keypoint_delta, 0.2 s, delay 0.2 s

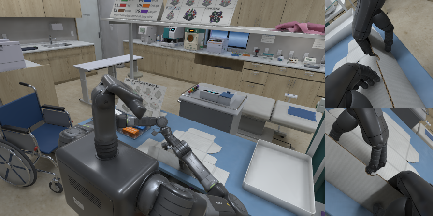R 148 762 781, -3 100 -5, 50 6 86, 0, tips 16 46 118, 20 57 123, 4 58 122, -12 60 121, -27 62 108. L 95 771 884, -3 100 -9, -86 2 52, 81, tips 14 1 124, 21 -94 125, 3 -95 125, -13 -95 121, -28 -96 107. Base. Camera 788, 2 45 89, 100 -4 0

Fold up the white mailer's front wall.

R499509497499501498498501499t503519490i500488495m500497499r500500500l500500500 L500512500508498490482500505t502496501m501500501r500500500l500500500 B500500500
